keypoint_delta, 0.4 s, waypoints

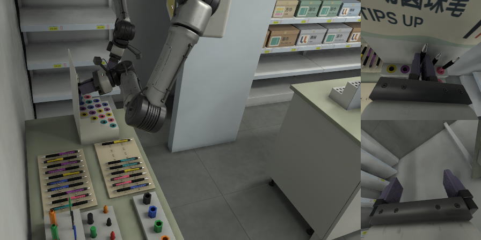R -230 728 1389, -31 95 0, -1 0 -100, 94. L -287 677 1062, -90 34 -28, -30 0 95, 8. Base. Camera 871, 7 59 80, 99 -12 0

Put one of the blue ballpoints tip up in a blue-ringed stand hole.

R500500500 L500519500503501493498500508 B500500500
